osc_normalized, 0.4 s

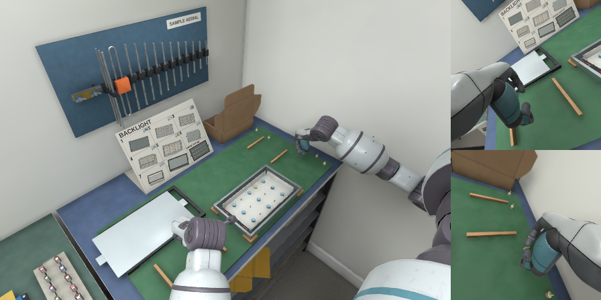R 604 -538 899, 0 1 -100, 79 -61 0, 0, tips 24 43 133, 27 70 135, 9 54 84. L 575 182 950, 0 -1 -100, -100 1 0, 16, tips 24 -33 133, 26 -84 135, 8 -55 93. Base. Camera 162 448 1783, 52 -54 -65, -71 -70 1

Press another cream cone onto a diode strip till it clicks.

[-0.159, 0.559, 0.033, 0.004, 0.001, -0.340, 1.00, 0.001, 0.019, -0.012, 0.003, -0.018, -0.011, 0.000, 0.006, -0.018, 0.000, 0.000, 0.000, 0.000, 0.000, 0.000, 0.73, 0.000, 0.000, 0.000, 0.000, 0.000, 0.000, 0.000, 0.000, 0.000, 0.000, 0.000, 0.000]
